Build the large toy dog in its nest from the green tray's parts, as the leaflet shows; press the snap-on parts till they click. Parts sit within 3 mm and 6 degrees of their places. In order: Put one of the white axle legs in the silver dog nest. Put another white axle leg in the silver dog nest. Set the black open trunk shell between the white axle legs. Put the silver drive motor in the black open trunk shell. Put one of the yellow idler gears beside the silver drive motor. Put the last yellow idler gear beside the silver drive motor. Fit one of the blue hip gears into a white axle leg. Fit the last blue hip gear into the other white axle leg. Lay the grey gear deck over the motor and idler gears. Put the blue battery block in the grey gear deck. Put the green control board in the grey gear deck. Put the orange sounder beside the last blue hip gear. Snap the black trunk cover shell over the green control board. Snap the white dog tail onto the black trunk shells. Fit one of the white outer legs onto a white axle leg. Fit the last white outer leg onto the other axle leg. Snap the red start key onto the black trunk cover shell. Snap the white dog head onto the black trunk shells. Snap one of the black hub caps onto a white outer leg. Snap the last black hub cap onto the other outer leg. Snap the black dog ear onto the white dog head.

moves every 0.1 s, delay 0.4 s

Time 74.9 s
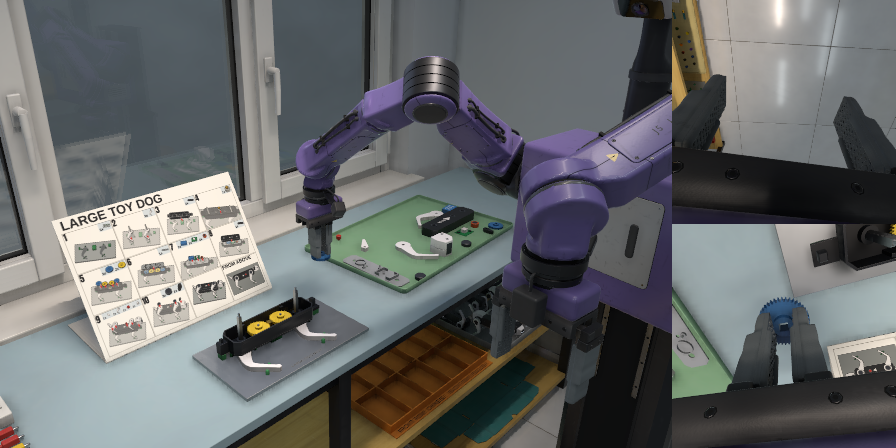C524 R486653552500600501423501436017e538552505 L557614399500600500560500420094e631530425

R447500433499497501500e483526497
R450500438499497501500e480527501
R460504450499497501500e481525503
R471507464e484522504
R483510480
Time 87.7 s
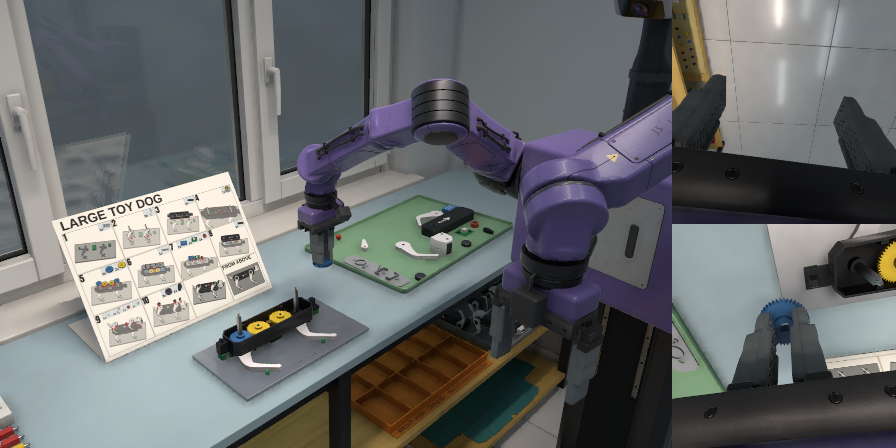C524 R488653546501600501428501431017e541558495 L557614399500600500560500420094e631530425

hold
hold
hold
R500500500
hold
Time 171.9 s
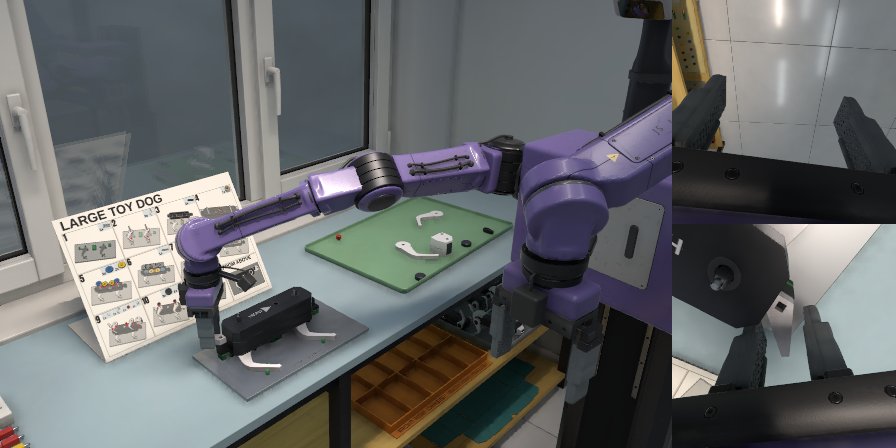C524 R435673501500600501497501400035e515595512 L557614399500600500560500420094e631531425

R500487501
R500472500
R502460502500501500500
R510457511500503500500
R521464523500505500500
R535478540500508499500e524448484
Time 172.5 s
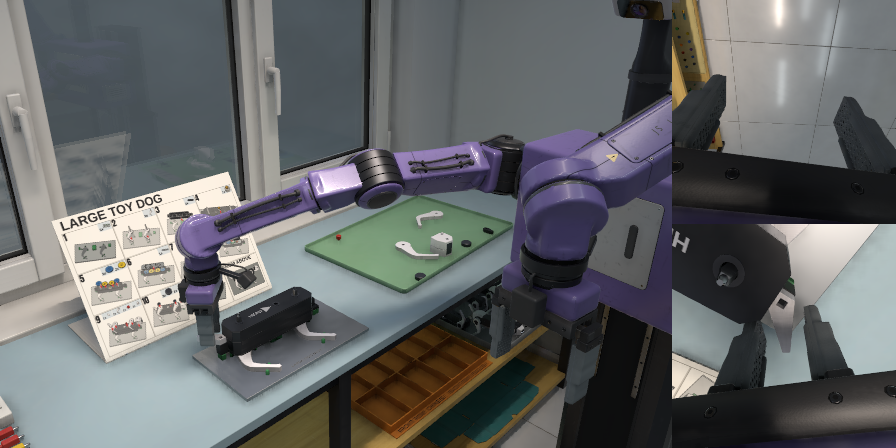C524 R435671501500600501497501400035e515593512 L557614399500600500560500420094e631531425

R546489553500511499500e527450486
R554496564500513499500e527455490
R557499568500514500500
R559500569501514500500
R559500569501514499537e517470507
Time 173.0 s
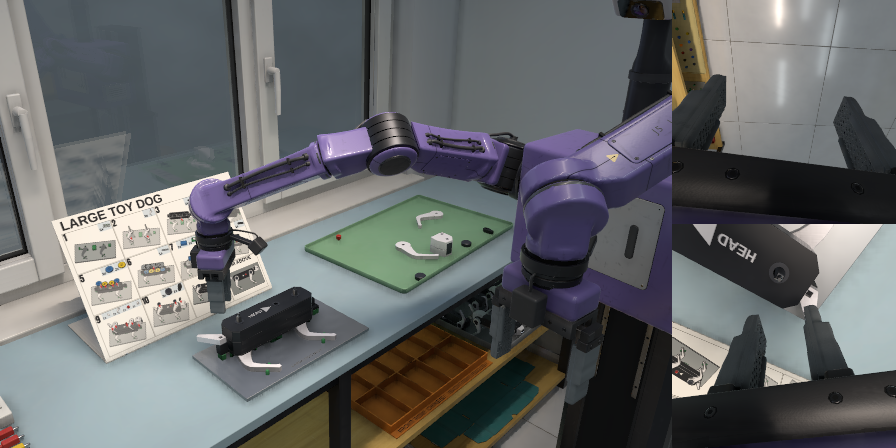C524 R443657510500600500491500400035e521576508 L557614399500600500560500420094e631531425

R559500569501514499500e513475510
R559500569500515499500e509478514
R559500569500515499500e506480519
R559501569501515499500e502482523
R559501569501514499500e499485527
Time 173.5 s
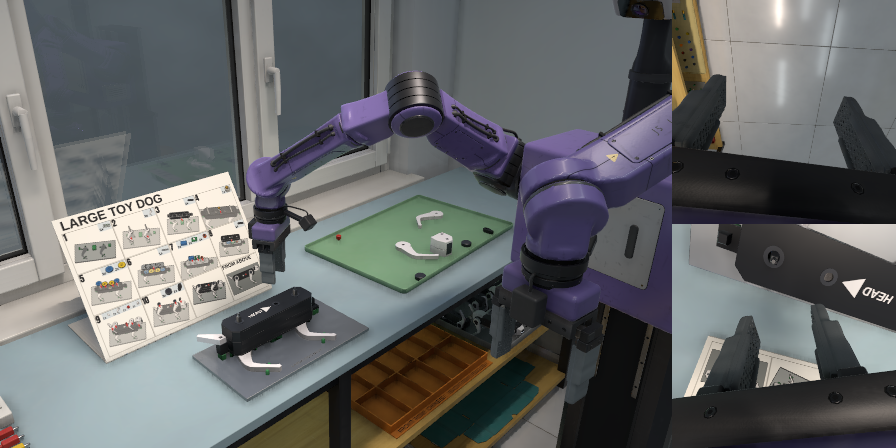C524 R466656538499600500471500404061e531558507 L557614399500600500560500420094e631531425

R559501569501514499500e497487531
R559500569500514499500e495490536
R559500569500514500500e493492540
R559500570501514500500e492495543
R559501570501515500500e492498547
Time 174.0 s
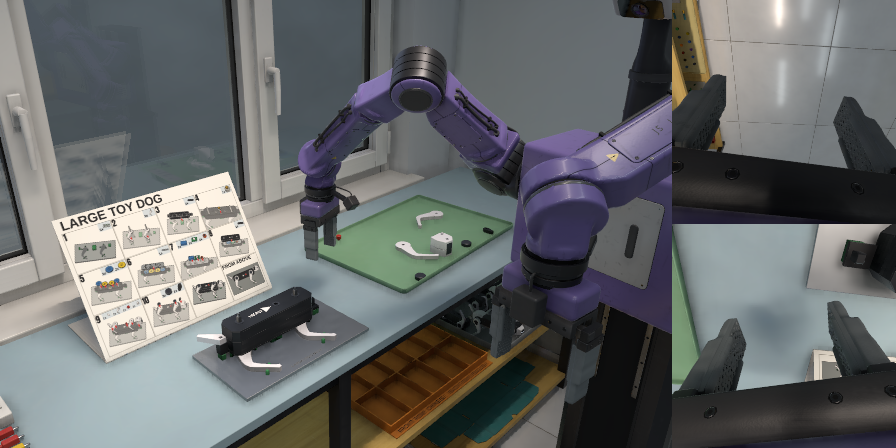C524 R491656567500600500451500413072e533549515 L557614399500600500560500420094e631531425

R559502570501515499500
R558504569501515499500
R557512568501514499500
R555523565501513499500e494519567
R546533554501511499500e494525563
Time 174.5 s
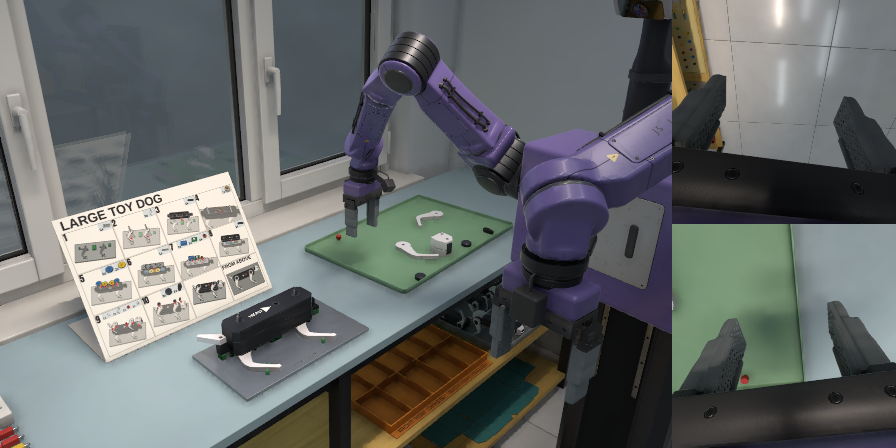C524 R516656596499600499434499425072e531545533 L557614399500600501560500420094e631531425

R534538541501508499500e495527553
R520532525
R510522512
R504511505502501500500
hold
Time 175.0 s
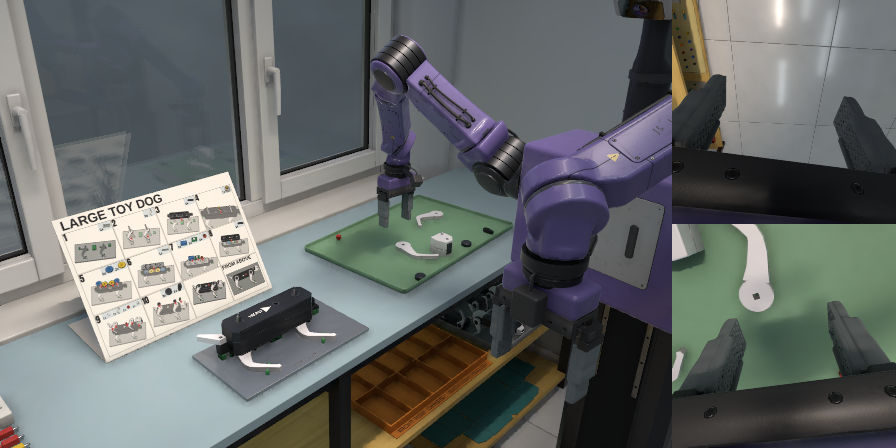C524 R538664621500600499421499438072e529550559 L557614399500600500560500420094e631531425

hold
hold
R501502500500500500479
R502506499
R503513497
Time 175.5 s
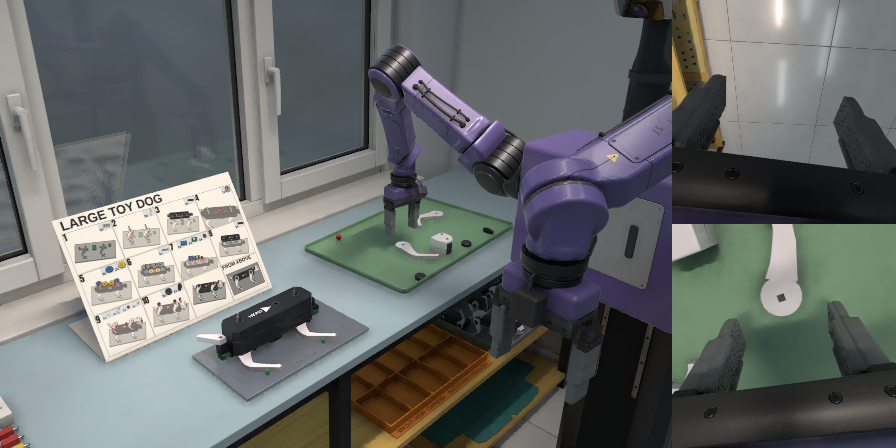C524 R541672626500600500419500441072e529556569 L557614399500600500560500420094e631531425

R504521496
R504526496
R503527497
R501521499500499500500
R500513499
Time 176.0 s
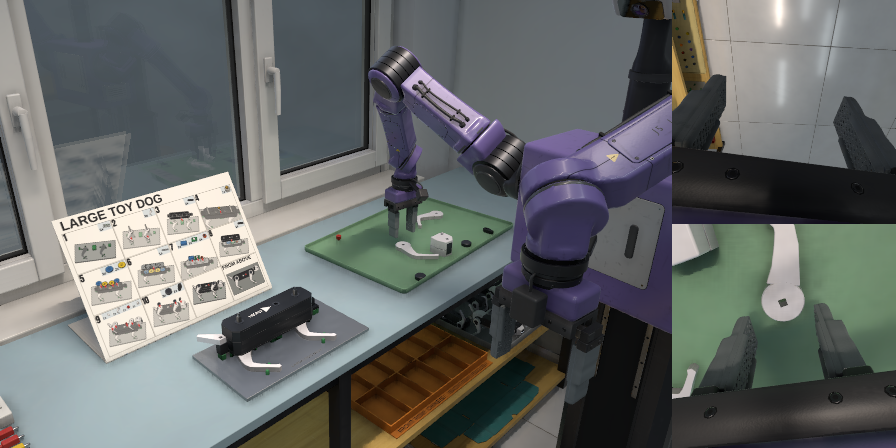C524 R542674625500600500419500441051e529557570 L557614399500600500560500420094e631531425

R500506500
hold
hold
R500500500500500500460
R500500500500500500460
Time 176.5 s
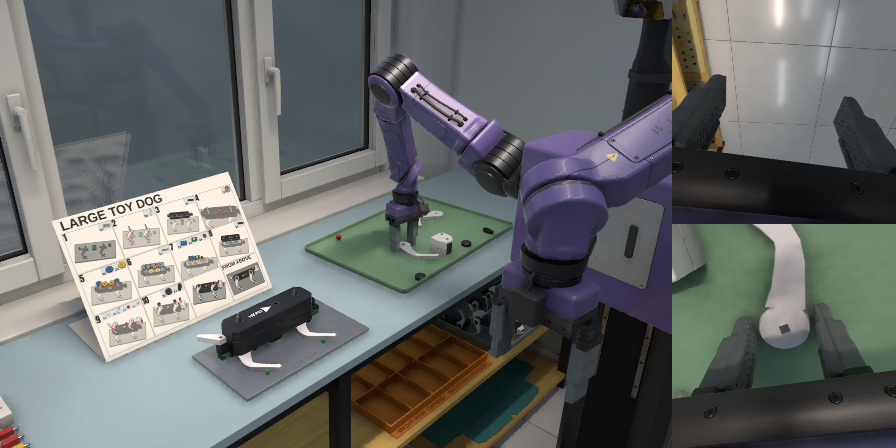C524 R543683624500600500420500440051e529561576 L557614399500600500560500420094e631531425

R500500500500500500460
hold
hold
hold
R500494500
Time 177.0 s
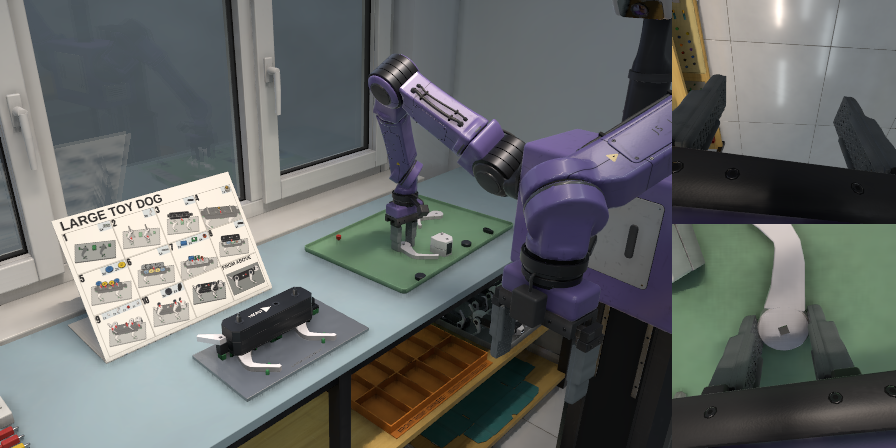C524 R543684624500600500420500440041e529561576 L557614399500600500560500420094e631531425

R499487498
R495478492
R488472483
R475473468500501500500
R464476454e494479447
R455478442
R450478436
R448477433
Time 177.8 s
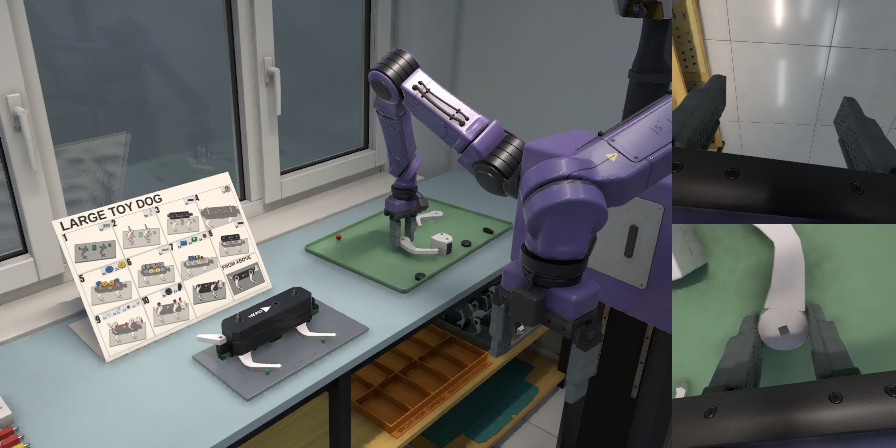C524 R541678622500600500420500440041e529557571 L557614399500600500560500420094e631531425

R448477433e508489430
R448477432499501500500e512494431
R447477432e515497436
R447477432e518499442
R447477432e518502450
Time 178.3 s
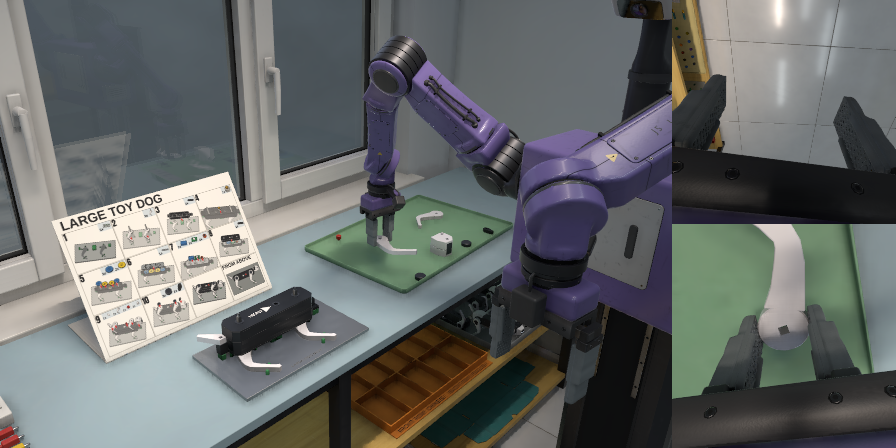C524 R523668600500600501419500441041e528548546 L557614399500600500560500420094e631531425

R447481432e516506457
R447485432e512509464
R446491432499501500500e506513471
R446496432e501516476
R446499432e497519480
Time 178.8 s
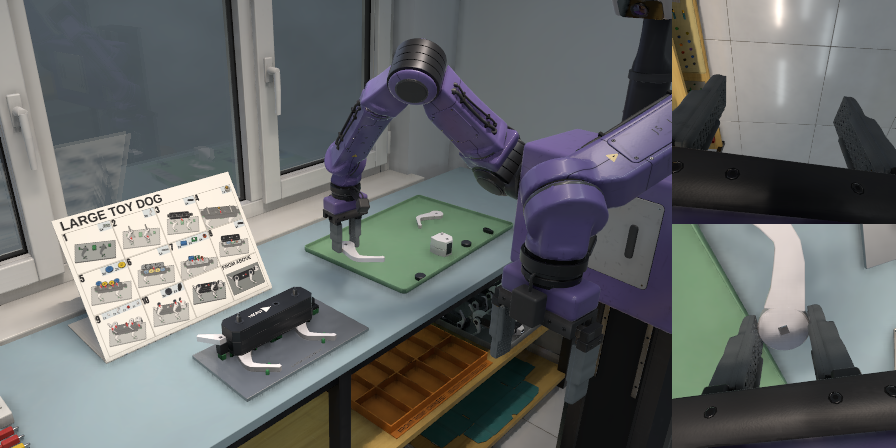C524 R501658571500600501419501442041e534547518 L557614399500600500560500420094e631531425

R446500432e493522484
R446499432e490524487
R446499433499501501500e486526491
R448499435e483528494
R452500439
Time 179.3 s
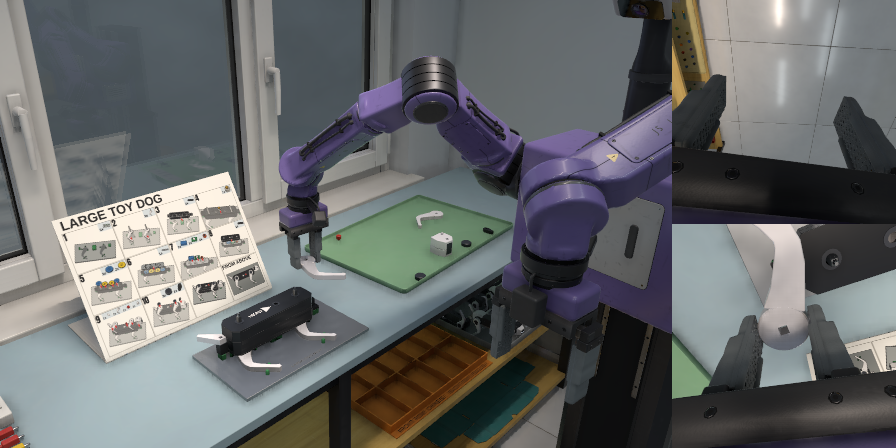C524 R478654543501600501418501442041e537553505 L557614399500600500560500420094e631531425

R462503452
R472507466
R484509481
R491510492
hold
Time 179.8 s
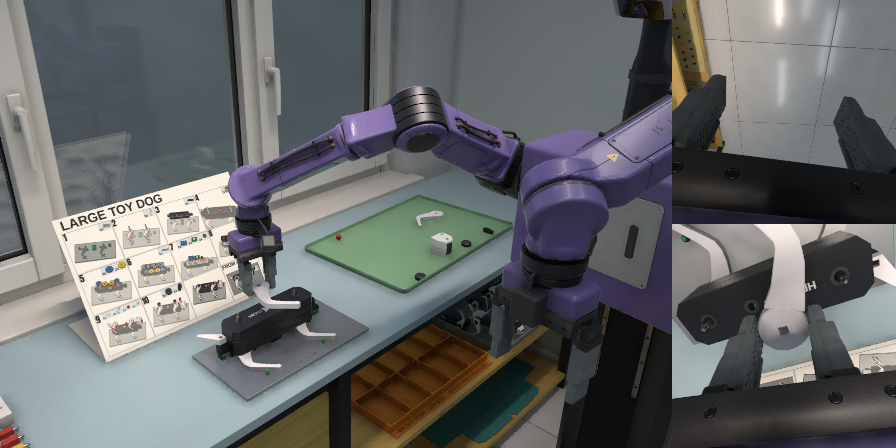C524 R456654516501600501418501443041e531564501 L557614399500600500560500420094e631531425

R499504500
hold
R500500500
hold
hold
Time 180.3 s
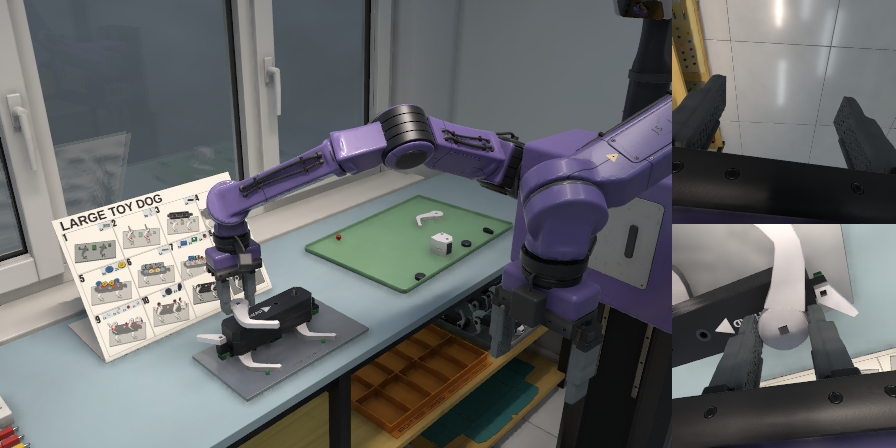C524 R449658506500600500418500443041e527571501 L557614399500600500560500420094e631531425

hold
R500501500
R500503500
R500505500
R500506500
R500506500
R500507500
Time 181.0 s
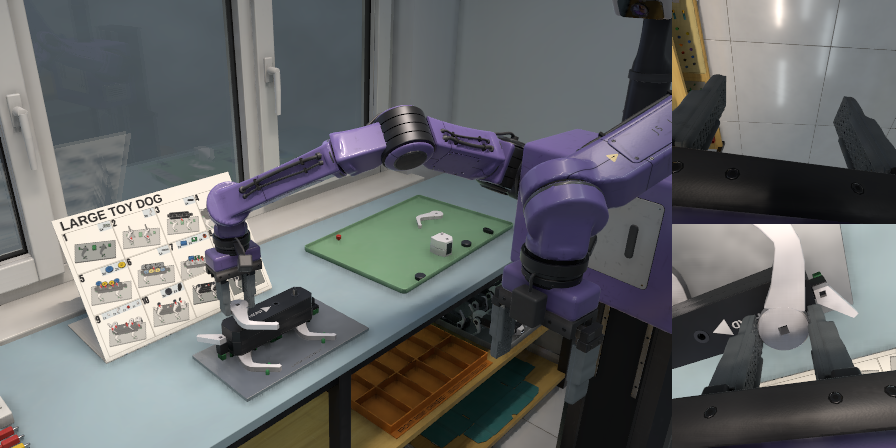C524 R449658506500600500418500443041e527571501 L557614399500600500560500420094e631531425

R500507500
R500507500
R500506500
R500506500
R500507500
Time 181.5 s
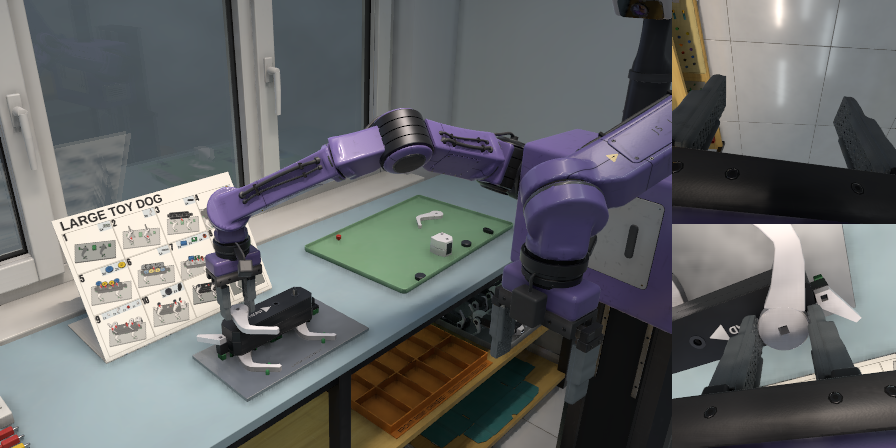C524 R449661506500600500418500443041e526572501 L557614399500600500560500420094e631531425

R500507501
R500505501
R500503500
hold
hold
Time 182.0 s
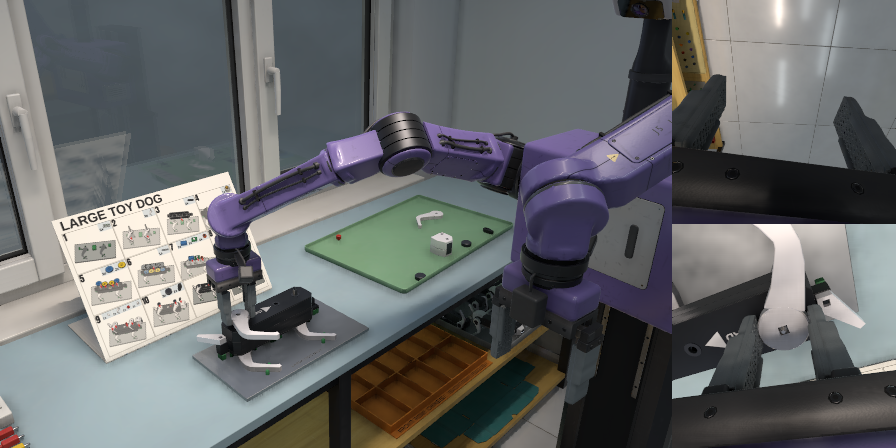C524 R449664506500600500418500443041e525574501 L557614399500600500560500420094e631531425

R500501500
R500500500500500500517
hold
hold
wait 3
R500499500
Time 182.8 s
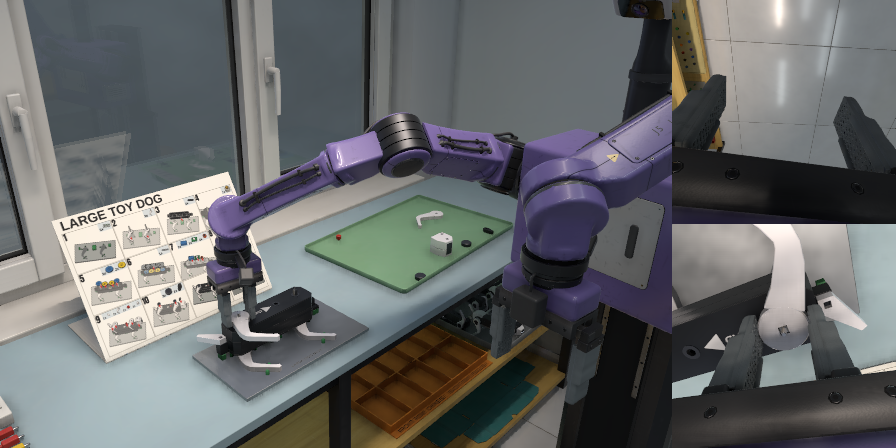C524 R449664506500600500418500443041e525574502 L557614399500600500560500420094e631531425

R500493500
R501487501e503495498
R504478506500499500500
R509474513500497500500
R520479529500495500500
R531488544500492500500
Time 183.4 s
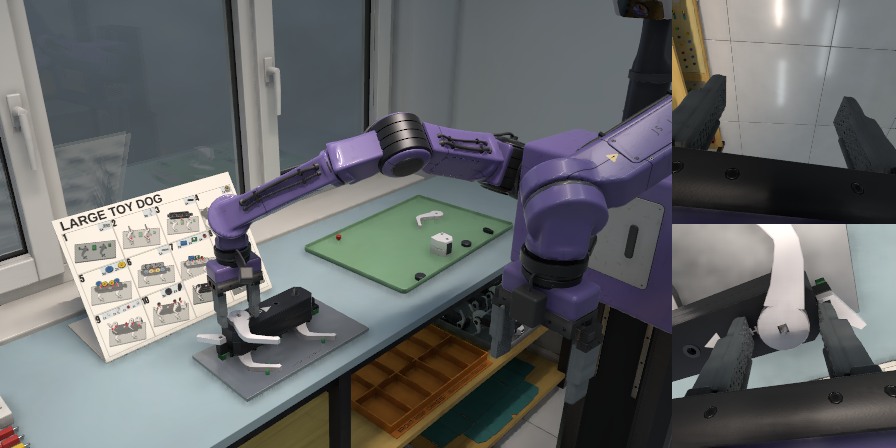C524 R449664506500600500418500443058e525574502 L557614399500600500560500420094e631531425

R541496558500490500500e516470504
R547499566500488499500e514472507
R550500570501487499500
R551500571501487499500
R551500571501487499500e505475523
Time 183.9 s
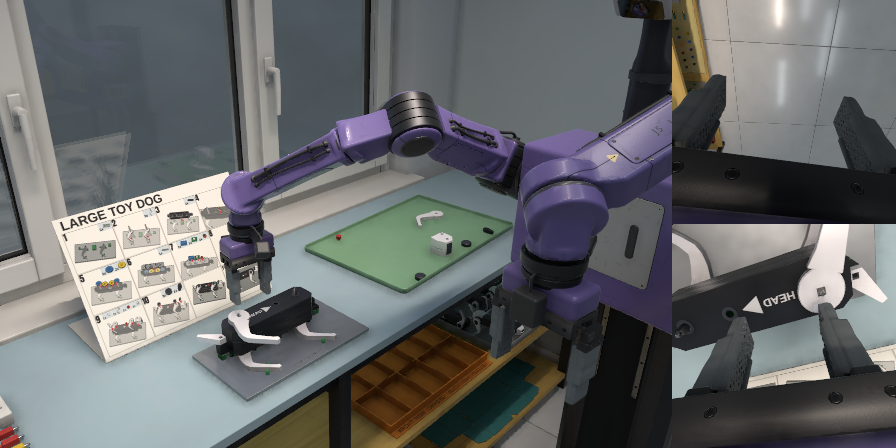C524 R456656517499600500422499438058e530565502 L557614399500600500560500420094e631531425

R552500572500487499514e503478527
R552501572500487499500e500480530
R552501572500487500500e498482535
R551501572501487500500e497484539
R551500572501487500500e497486543
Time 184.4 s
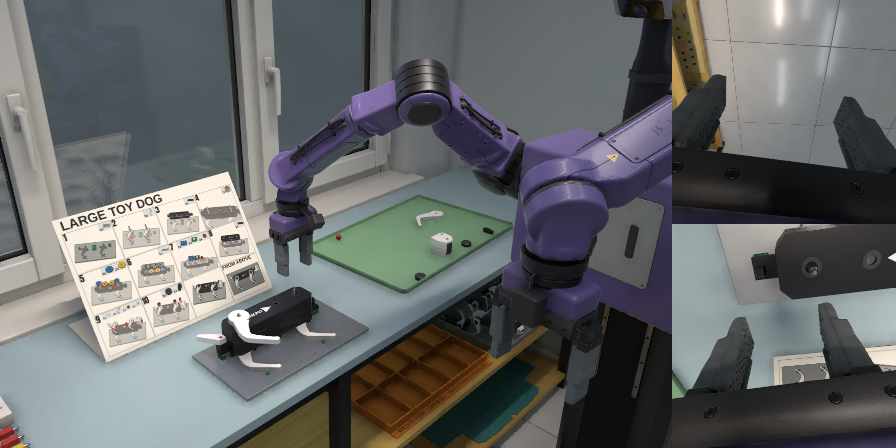C524 R477656546499600500435499424058e534553507 L557614399500600501560500420094e631531425

R551500572501487499500e497489547
R551500572501487499500e497491550
R551501572501487499500e498494552
R551501572501487499500e500497554
R552501572501487499500e503500556
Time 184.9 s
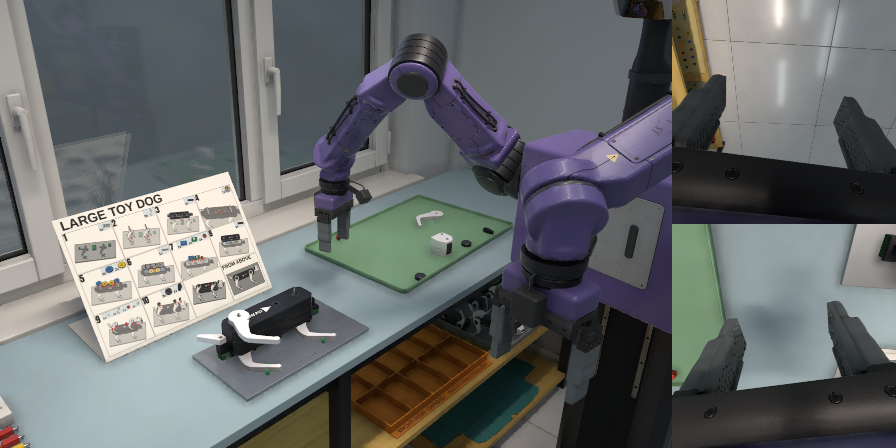C524 R498656576499600499450499413072e534545523 L557614399500600501560500420094e631531425

R552500573501487500500e505503557
R552500573501487500500e507506557
R552500573501487499500e500515552
R552500573501487499500e494525548
R551500573501487499500e490533546
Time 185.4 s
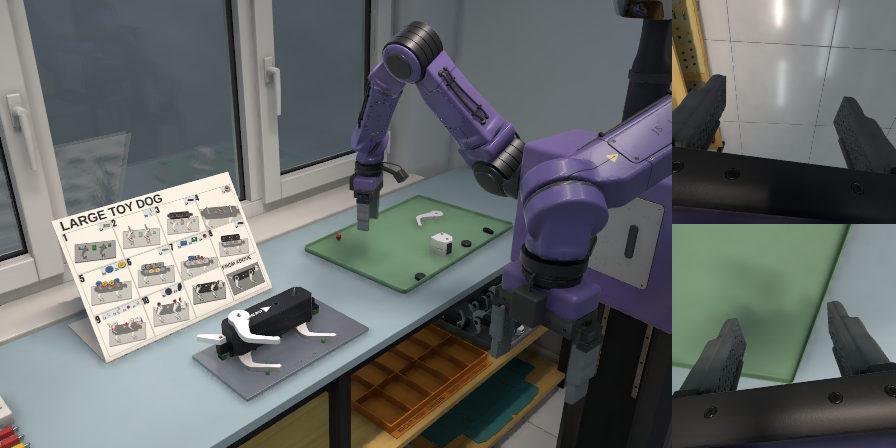C524 R520656606500600499468499405072e534542546 L557614399500600501560500420094e631531425

R551500573501487500500e491540547
R551500573502487500500e493547549
R552501574502487500500e497554551
R551504574502487500500e502564553
R550513571501488500500e509577554
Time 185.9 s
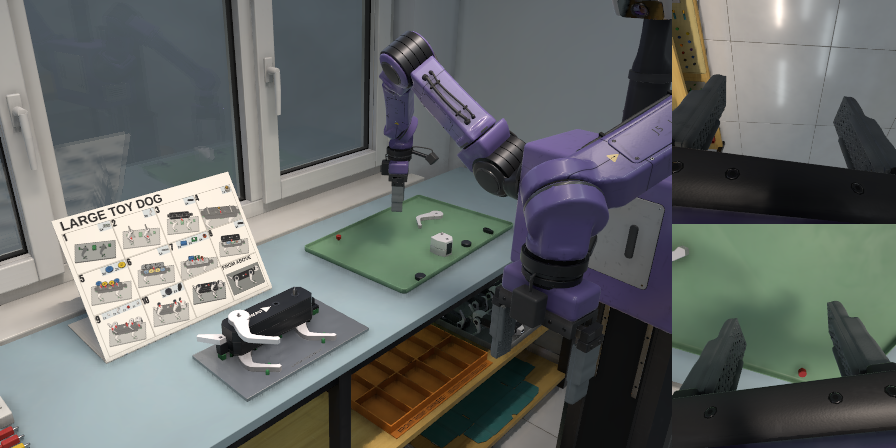C524 R541656636500600499486498401072e534549568 L557614399500600501560500420094e631531425

R546525566501488500500e519585552
R537535553501490499500e524579542
R527538538501492500500e525562529
R517530522
R509519511502498500500
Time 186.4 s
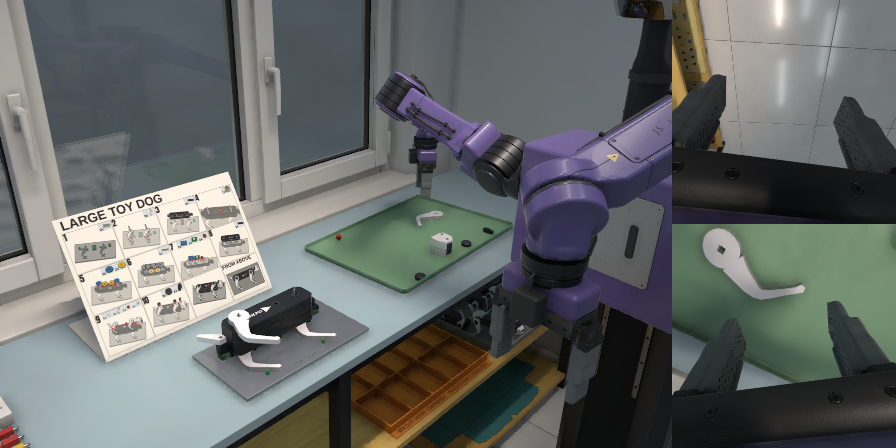C524 R562659666499600499504499400072e534573590 L557614399500600501560500420094e631531425

R503509505
hold
hold
hold
hold
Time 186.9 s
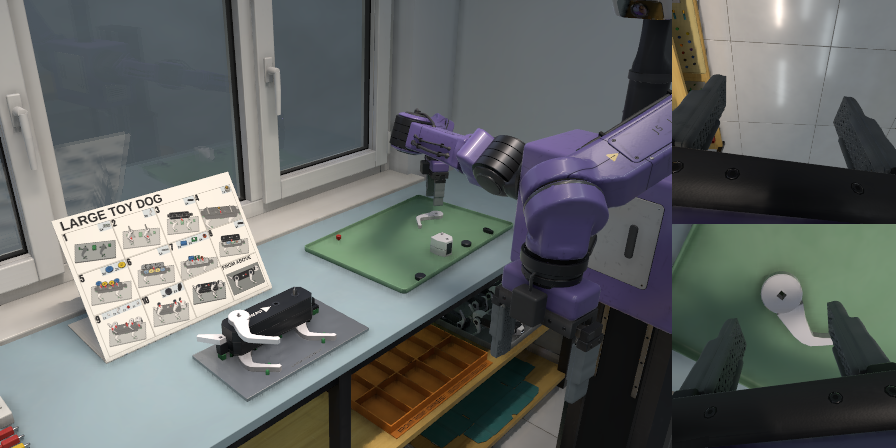C524 R572671679500600499513499401072e543597602 L557614399500600500560500420094e631531425

R501502500500500500479
R503505499
R505513499
R506520500
R506526500
R504527500
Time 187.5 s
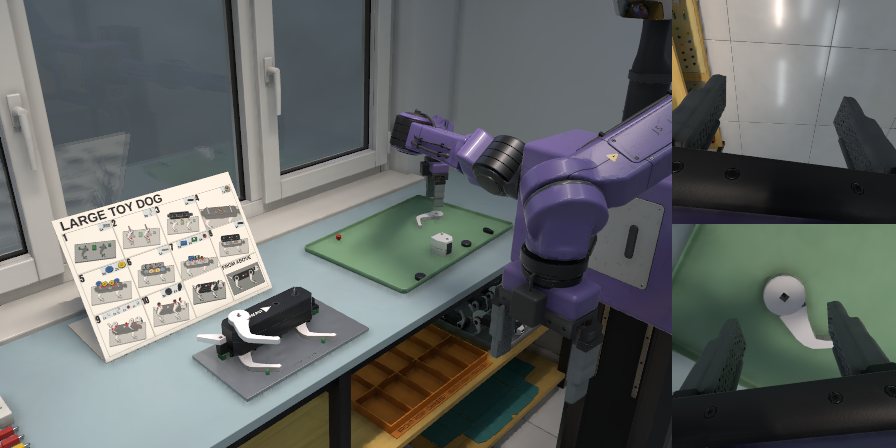C524 R572672679500600500513500401064e543597603 L557614399500600500560500420094e631531425

R502521500
R501514500
hold
hold
hold
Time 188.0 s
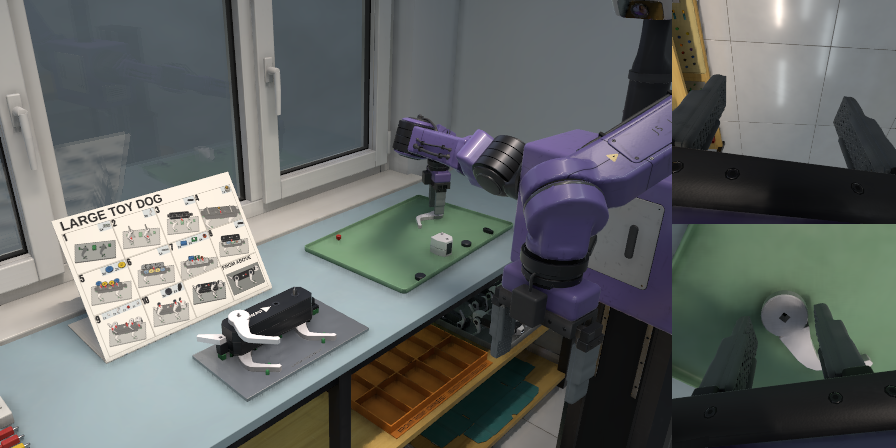C524 R574680679500600500513500401051e545601604 L557614399500600500560500420094e631531425

R500500500500500500460
R500500500500500500460
R500500500500500500460
hold
hold
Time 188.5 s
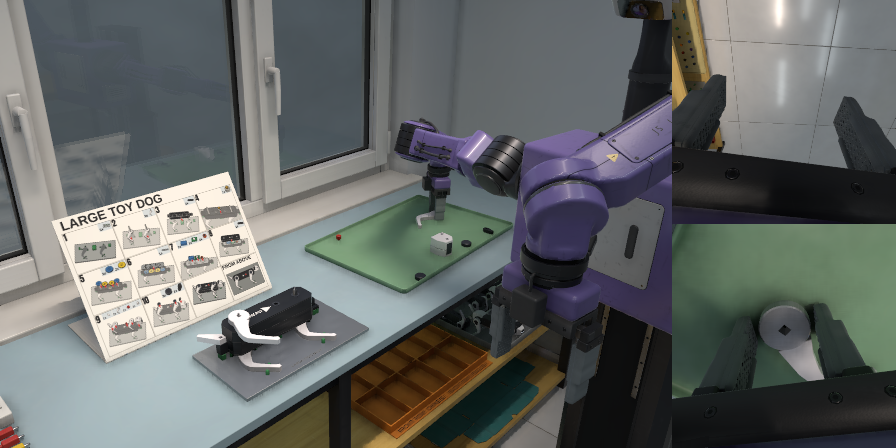C524 R574684679500600500513500401051e546603604 L557614399500600500560500420094e631531425

hold
R500493499
R499486498
R493477490500497500500
R486473480500494500500
R474475462500489501500
R464480445500484500500
R455485432499480500500e463440453
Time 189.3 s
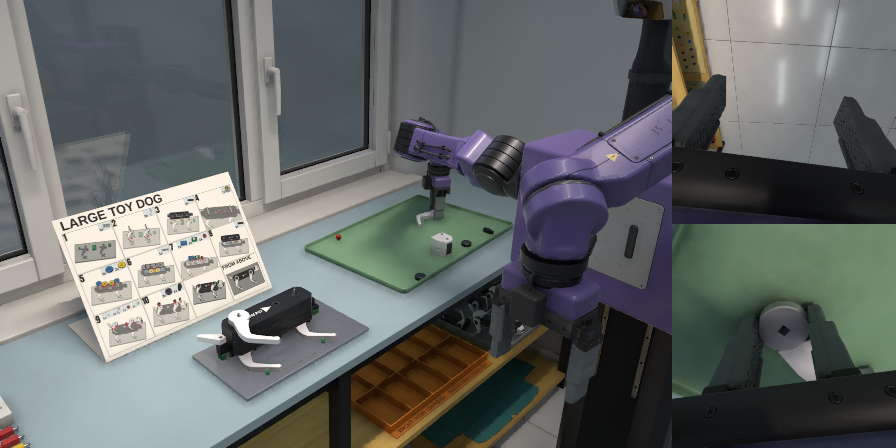C524 R574682679500600500513500401041e545602604 L557614399500600500560500420094e631531425

R451486425499478499500
R449486423498477499500
R449486423498477499500
R450486423498477500500e481462433
R451486423499477500500
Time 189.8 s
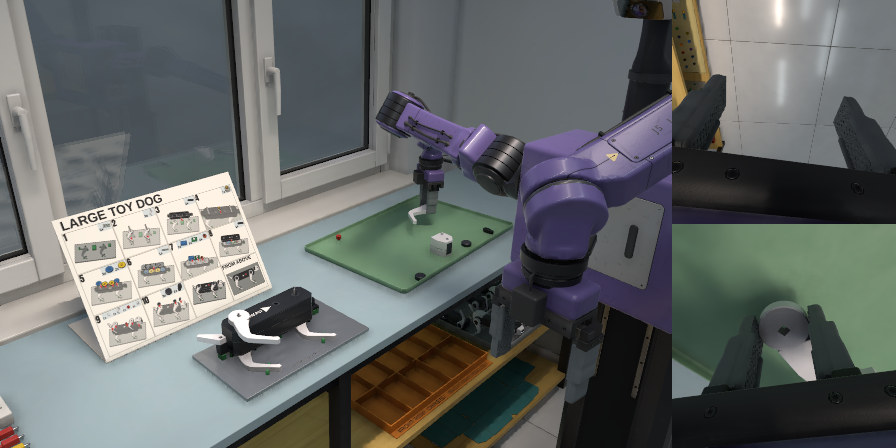C524 R563673663499600502529502404041e533581593 L557614399500600500560500420094e631531425

R451486423499477500500
R450487423499477500500e498474426
R450486424499478500500e504478426
R450486424499478500500e510482427
R450486424499478499500e516485430
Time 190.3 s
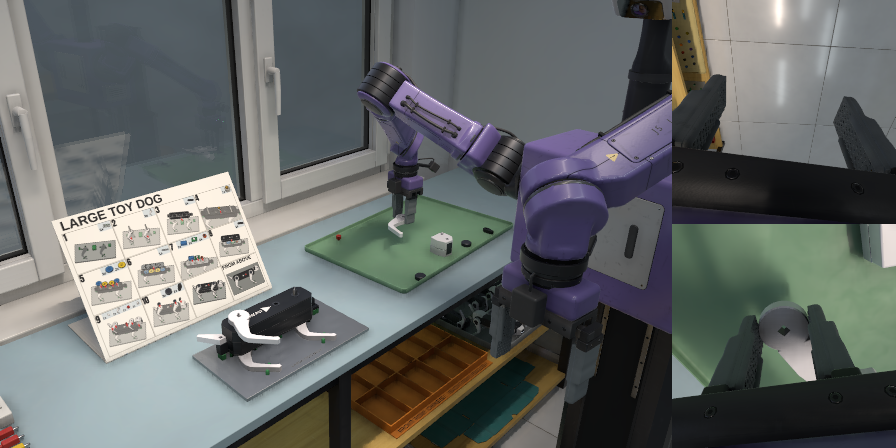C524 R541667631500600501558501419041e522563565 L557614399500600500560500420094e631531425

R450486424499477500500e521488433
R450486424499477500500e525492438
R451486424499478500500e527495444
R450486424499478500500e527498450
R450487424499478500500e526501457
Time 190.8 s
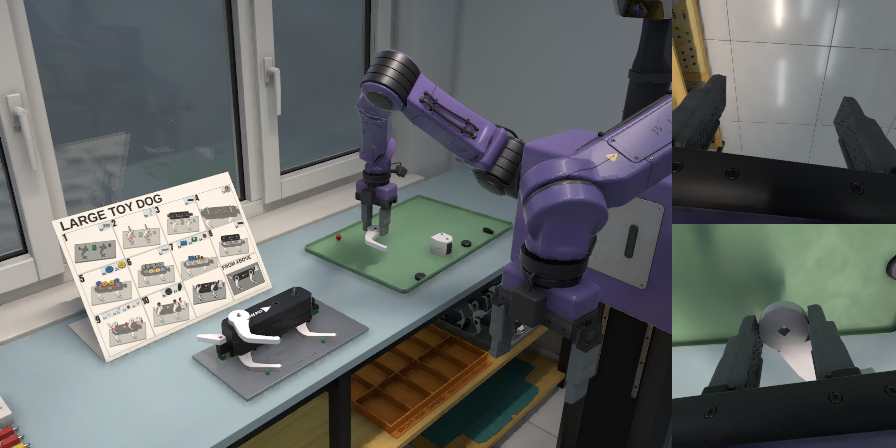C524 R520661599500600501581501442041e524553534 L557614399500600500560500420094e631531425

R450490424499477500500e522504464
R450494424499477500500e517507471
R451497426499478500500e511510476
R454499430499480500500e505512481
R462503442499483500500e501512487
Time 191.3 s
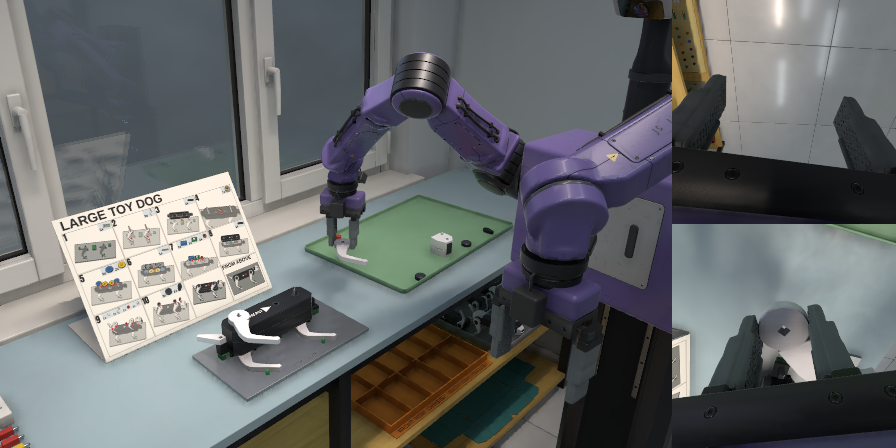C524 R499655568500600501596500471041e535551509 L557614399500600500560500420094e631531425

R472507457499488500500e497511492
R484510475499493501500e495509497
R492511488e495507499
R497508496e497504500
Re498502500
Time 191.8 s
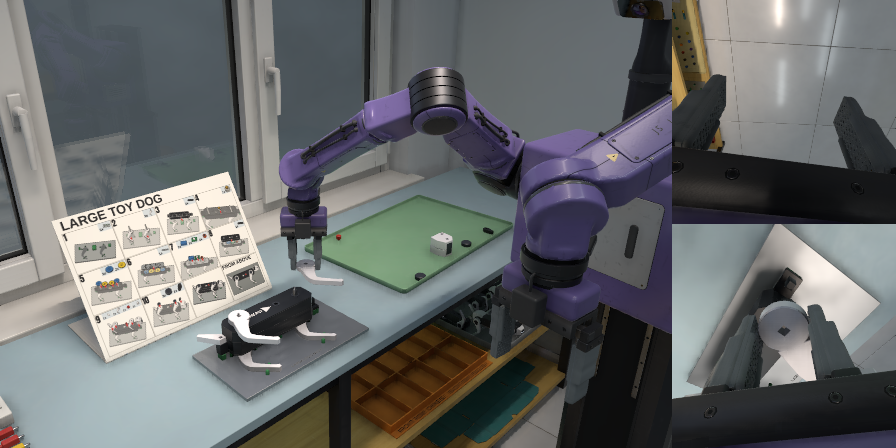C524 R479654538501600501600499501041e540556499 L557614399500600500560500420094e631531425

hold
hold
hold
hold
R500501500
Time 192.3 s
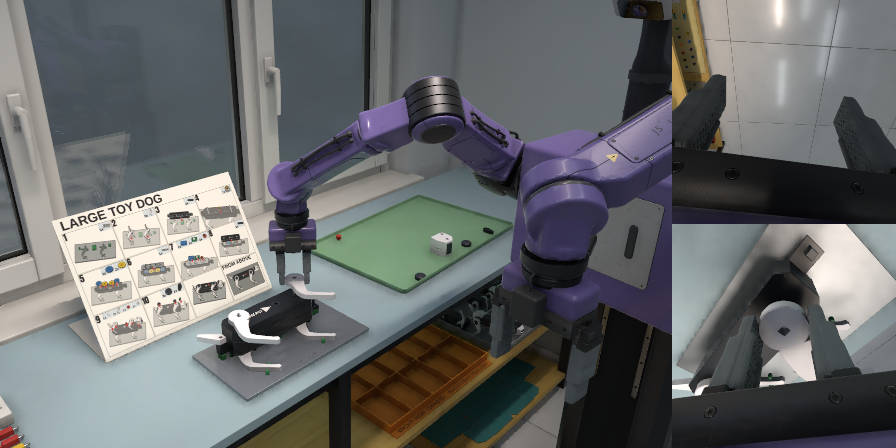C524 R475657532500600500600500507041e538558498 L557614399500600500560500420094e631531425

R500502500500499499500
R500504500
R501505500
R501506500
R501507500
R500507500
R500507500
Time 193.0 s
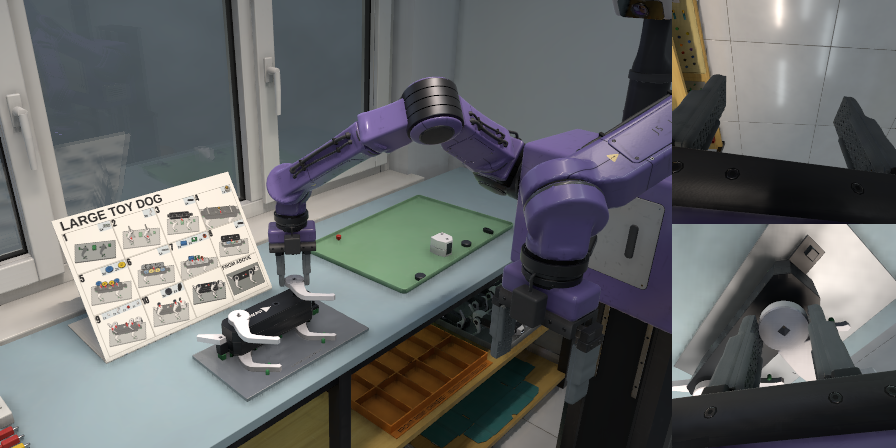C524 R475658532501600500600499508041e538559498 L557614399500600500560500420094e631531425

R500507500
R500507500
R500507500
R500507500
R500507500
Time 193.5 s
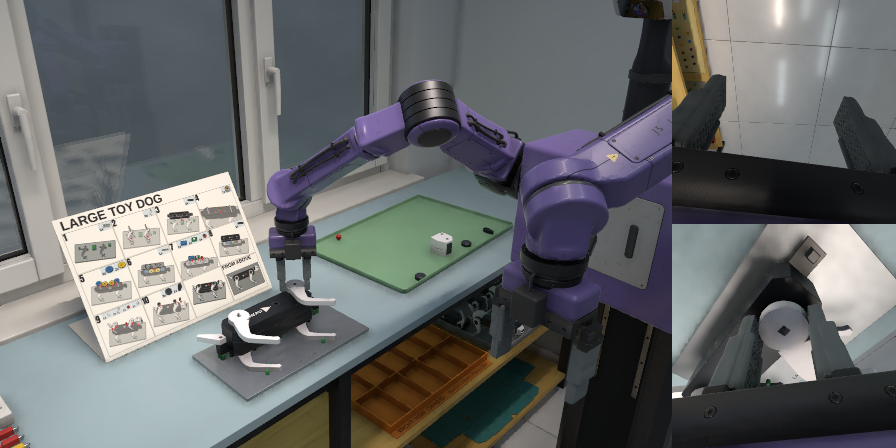C524 R475661532501600500600499508041e536560498 L557614399500600500560500420094e631531425

hold
hold
R500500500
hold
hold
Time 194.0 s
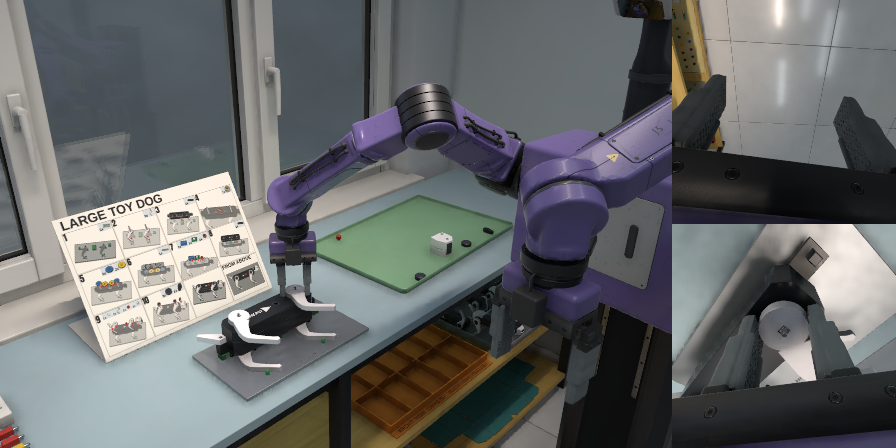C524 R475664532501600500600499508041e535561498 L557614399500600500560500420094e631531425

hold
hold
hold
R500500500500500500517
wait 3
R500498500
R500493500
R500486502500501500500
